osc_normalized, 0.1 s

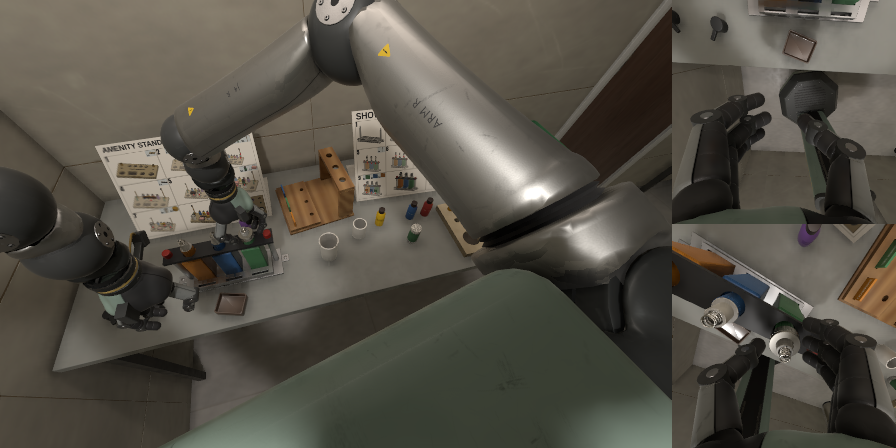R 553 21 179, 0 -1 -100, 39 -92 1, 43, tips 0 -31 145, 23 29 146, 0 29 146, -23 30 147. L 387 176 251, 1 0 -100, -22 -98 0, 30, tips 0 25 145, 23 -30 147, 0 -22 147, -23 -30 146. Base. Head -26 55. Camera 121 -29 743, 51 -25 -82, -43 -90 0

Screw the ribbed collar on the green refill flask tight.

[-0.003, -0.002, 0.000, 0.008, 0.003, 0.332, 0.32, 0.000, 0.000, 0.000, 0.000, 0.000, 0.000, 0.000, 0.000, 0.000, 0.000, 0.000, 0.000, 0.000, 0.000, 0.000, 0.000, 0.000, 0.000, 0.53, 0.000, 0.000, 0.000, 0.000, 0.000, 0.000, 0.000, 0.000, 0.000, 0.000, 0.000, 0.000, 0.000, 0.000, 0.000, 0.000, 0.000]
